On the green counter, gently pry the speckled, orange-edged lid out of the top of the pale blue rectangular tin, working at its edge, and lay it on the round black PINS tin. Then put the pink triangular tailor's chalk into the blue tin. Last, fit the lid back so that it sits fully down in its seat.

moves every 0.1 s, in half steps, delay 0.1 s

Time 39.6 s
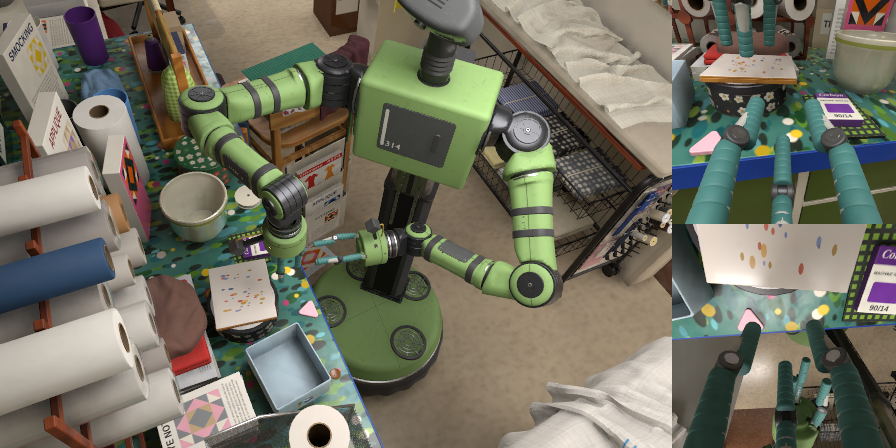C554 R486734386498600500422499562044e442679442 L506745403403500477480450584040e612722376

R561576455 L572496520
R550568460500500497500 L537498512
R531546475
hold
hold
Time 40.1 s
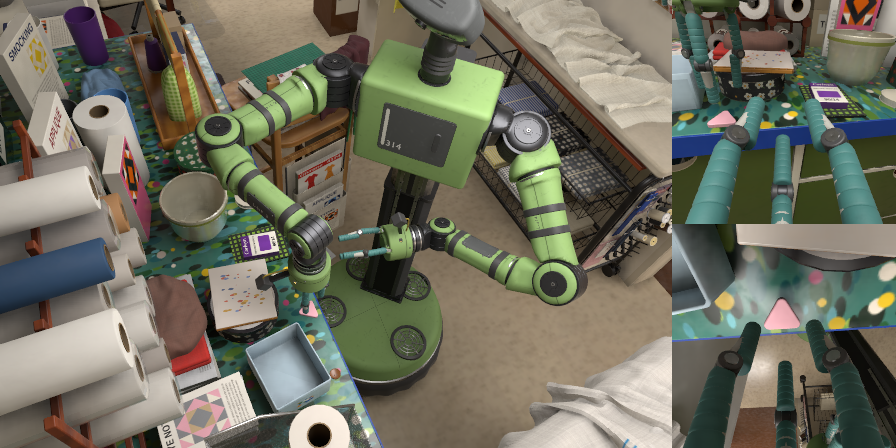C554 R498748377500600501422499562044e451686430 L517744406403500477480450584040e624721377

hold
hold
hold
R501524502
R501546502500502500500e502518499
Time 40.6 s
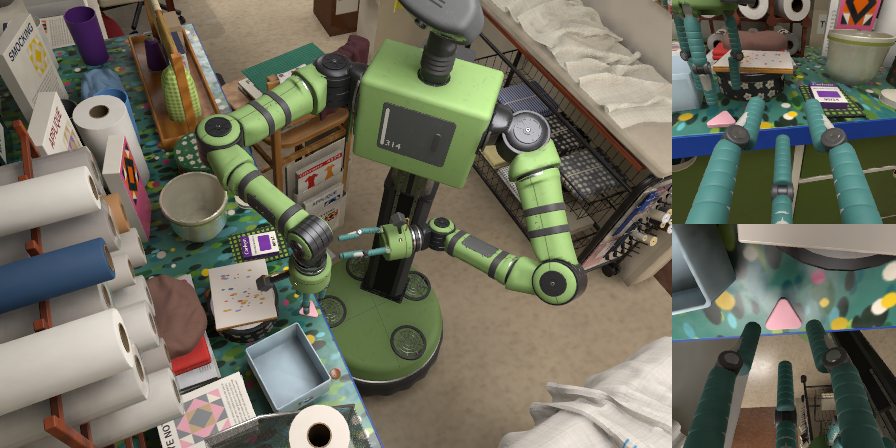C554 R498748377500600500422500563044e451686429 L517744407403500477480450584040e624721377

R501560504e503524498
R501552502e503518498
R501542502e503516498
R501532502e502514499
Re502508499
